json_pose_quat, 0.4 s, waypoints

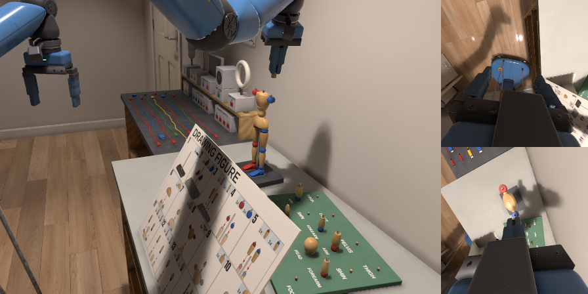R 616 -554 1143, 26 5 -96, 18 -98 0, 5. L 512 13 1061, 0 0 -100, 0 -100 0, 94. Base. Camera -329 -408 1325, 91 0 -41, 1 -100 3
{"right": {"position": [0.616, -0.554, 1.143], "rotation": [0.014, -0.987, -0.090, -0.133], "gripper": 0.005}, "left": {"position": [0.512, 0.013, 1.061], "rotation": [0.000, 1.000, 0.000, 0.000], "gripper": 0.094}, "base": [0.000, 0.000, 0.000]}

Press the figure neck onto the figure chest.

{"right": {"position": [0.619, -0.553, 1.141], "rotation": [0.013, -0.987, -0.090, -0.131], "gripper": 0.000}}
